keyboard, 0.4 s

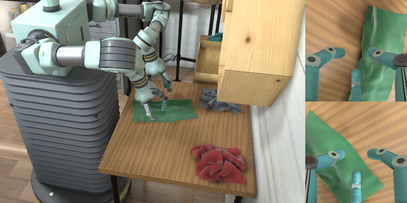R 16 786 934, 38 93 -2, -88 35 -31, 45, tips 0 -31 146, 27 15 146, -26 15 146. L 52 786 1099, 36 92 -15, 67 -36 -64, 45, tips 0 31 147, 26 -15 147, -26 -15 147. Base. Camera 846, 0 62 79, 100 0 0

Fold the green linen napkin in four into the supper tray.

R> d18 f11 s1 i1 q12 x1 L> a13 f11 s18 k1 q11
